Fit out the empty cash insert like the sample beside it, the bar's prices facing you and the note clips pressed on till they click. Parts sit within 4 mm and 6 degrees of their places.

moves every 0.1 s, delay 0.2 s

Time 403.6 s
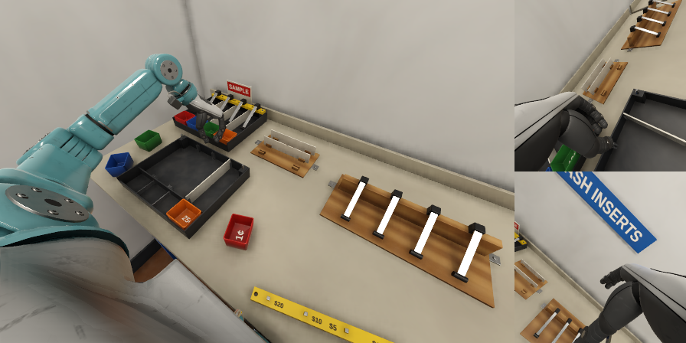C546 R561500319500600500559500581096t515488623i521606624m504606625e573499250 L465594376490598484416484449017t515469624i521438625m504437625e407565320

L532480517506486498500e522495515
L529479515506488498500e521494513
L526479512506490498500e519494511
L523480510506491498500e516493509
L518483508505493498500e513494507
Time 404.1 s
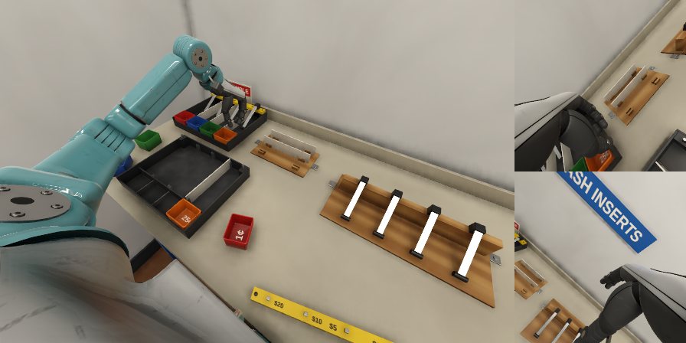C546 R560500319500600500559500581096t515488623i521606624m504606625e573499250 L483584386496600492432491427017t515469624i521438625m504437625e420564328

L514486506504495498500e510495505
L509491503503497498500
L505495501
hold
hold
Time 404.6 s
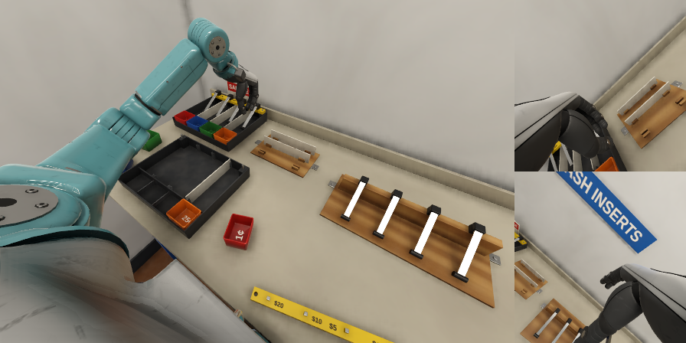C546 R560500319500600500559500581096t515488623i521606624m504606625e573499250 L492576390500600500441500419017t515469624i521438625m504437625e427561332

hold
L505500502500499500500i500499500
L513500503
L526502505
L536504507
L542510508
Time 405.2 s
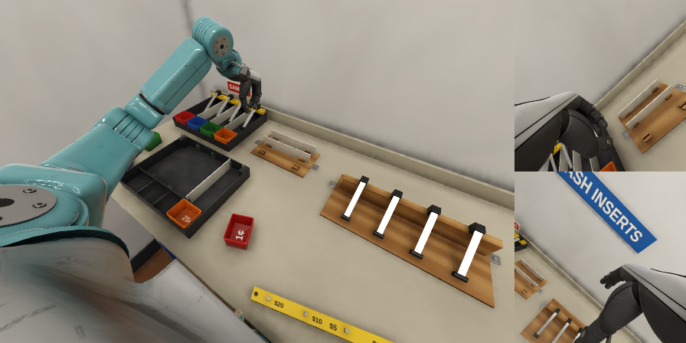C546 R561500319500600500559500581096t515488623i521606624m504606625e573499250 L495575390500600500442500418017t515469624i521438625m504437625e430561333

L543517509
L542524509
L540529508
L537533507
L533534507
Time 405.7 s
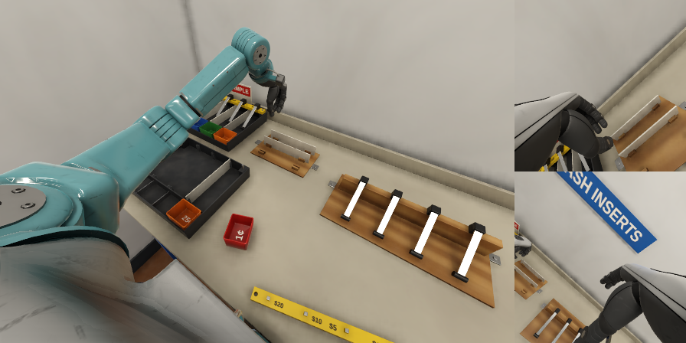C546 R560500319500600500559500581096t515488623i521606624m504606625e573499250 L516582395500600499442499419017t515469624i521437625m504437625e449562335

L525534505
L517533503
L508525502
L502516501
L499508500
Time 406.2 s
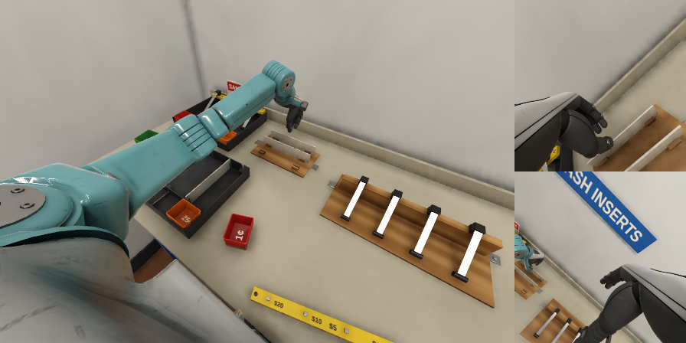C546 R560500319500600500559500581096t515488623i521606624m504606625e573499250 L532600397500600500442500419017t515469624i521437625m504437625e463566333

hold
hold
L500503500
L500508500t500498500i500501500m500502500
L500514499t500496500i500503500m500505500
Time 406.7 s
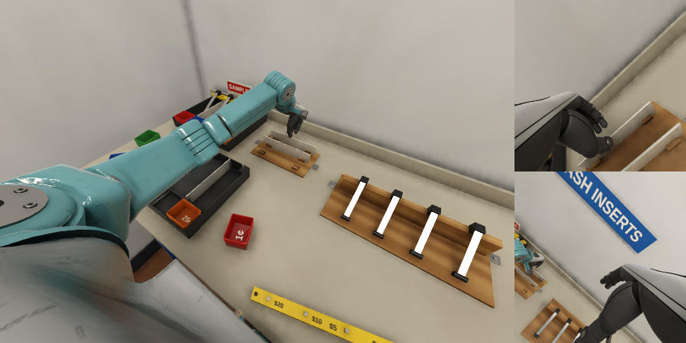C546 R560500319500600500559500581096t515488623i521606624m504606625e573499250 L532604398500600500442500419017t515469624i521437625m504437625e463568332

L500518499
L500515499t500497500i500503500m500505500
L500510499t500497500i500503500m500505500
Lt500497500i500503500m500505500
L500502500t500497500i500504500m500505500
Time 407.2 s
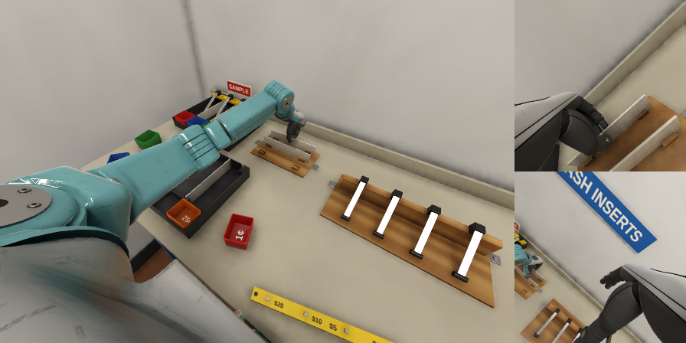C546 R561500319500600500559500581096t515488623i521606624m504606625e573499250 L532611397500600500442500419009t515466624i521440625m504442625e463570331

Lt500497500i500504500m500504500
Lt500501500i500504500m500500499
Li500504500m500499499
Li500504500
Lt501483494i499509496m501507498
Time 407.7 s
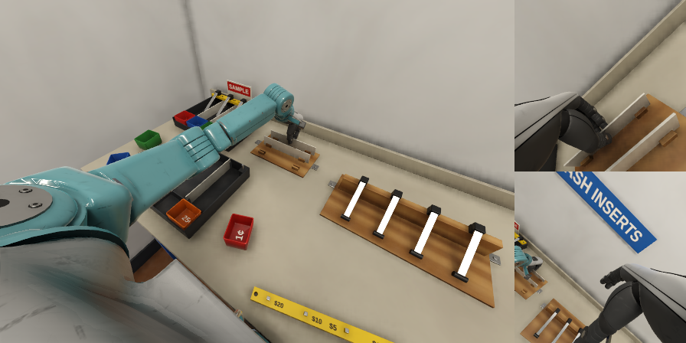C546 R561500319500600500559500581096t515488623i521606624m504606625e573499250 L532612397500600500442500419002t515463624i521446625m504447626e464571330

Lt504466484i498519489m501513494
L500499500t506457473i498526482m501516491
L500494500t506459474i498526483
L500485499t506460475i497526484m501516491
L500472499m501517490
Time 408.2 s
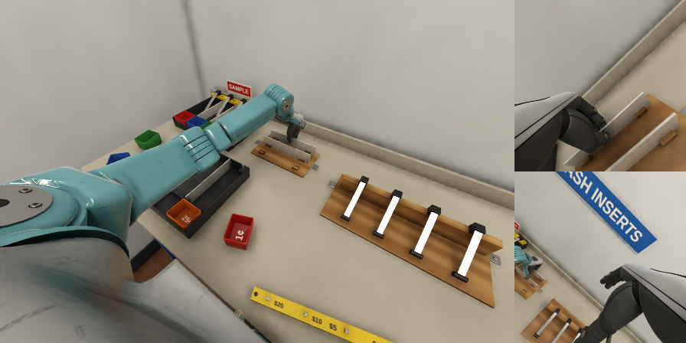C546 R561500319500600500559500581096t515488623i521606624m504606625e573499250 L532612397500600500442500419000t516460623i522449624m504448625e464571330

L498463499500501501500
L490460496500505501500e487484508
L482465492500510500500
L473476488500514500500
L467488486499517500500
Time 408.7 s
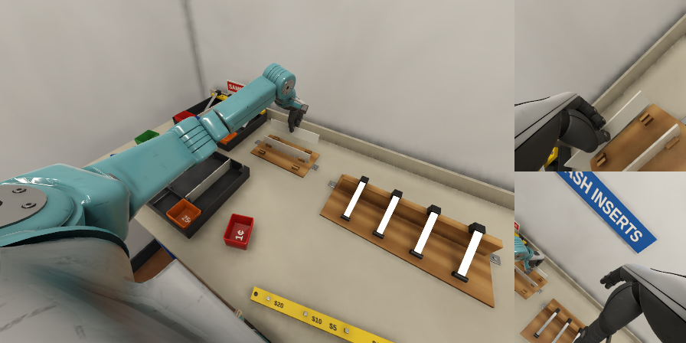C546 R560500319500600500559500581096t515488623i521606624m504606625e573499250 L531597396499600500439500420000t515459623i521448624m504448625e461566333

L464496484499519500500
L463499484499520500500
L463500483499520500500
L463501483499520500500
L463501484499519500500
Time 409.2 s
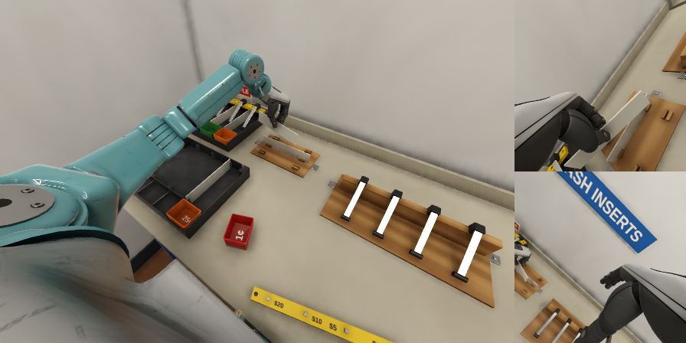C546 R561500319500600500559500581096t515488623i521606624m504606625e573499250 L514590389500600501418500443000t516459623i521448624m504448625e442566333

L463501484499519500500
L463500484500520500500
L464500484500520500500
L464500484499519500500
L463500483499519500500
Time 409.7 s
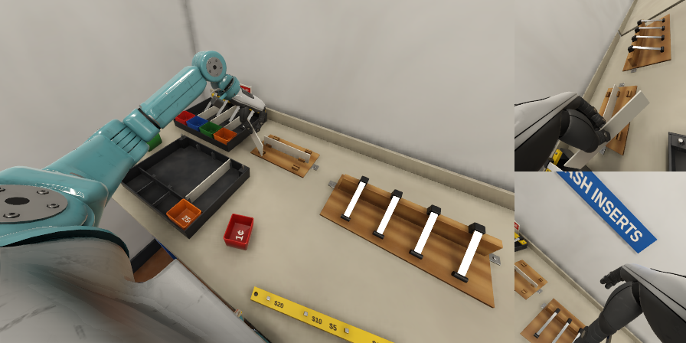C546 R561500319500600500559500581096t515488623i521606624m504606625e573499250 L494591380500600501403500476000t516459623i521448624m504448625e423566329

L463500484499520500500
L464500484499520500500
L464501484499519501500m501518489
L463501484500519501500
L463500484500519500500
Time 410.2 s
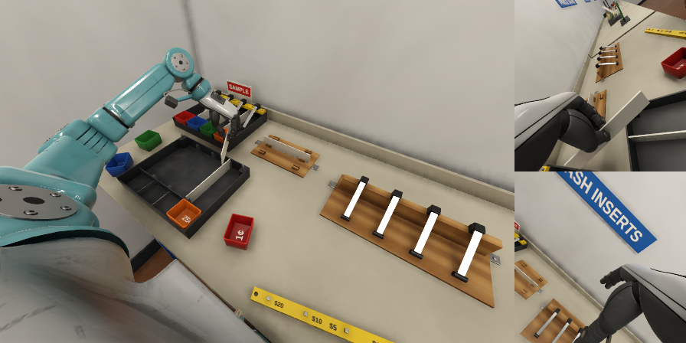C546 R561500319500600500559500581096t515488623i521606624m504606625e573499250 L475590372500600500401500512000t516459623i521448624m504448625e410562324

L464501484499519500500
L465508484499518501500e483486490
L468516485500517501500e484486490
L476518489500513500500e489492492
L484515493500508500500e494496496
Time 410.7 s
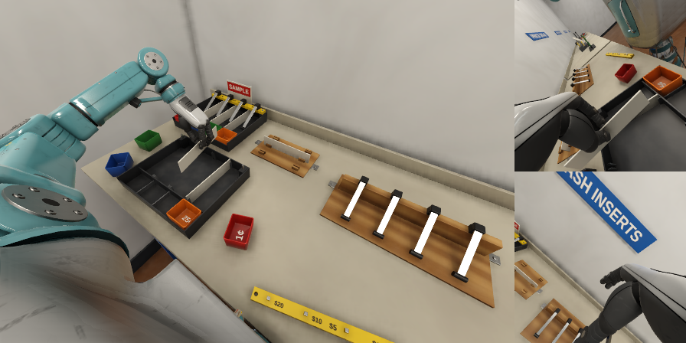C546 R561500319500600500559500581096t515488623i521606624m504606625e573499250 L455592363500600500411500545000t516459623i521448624m504448625e400556318

L492509497500504501500e498498499
hold
hold
L500500499499500500500
hold
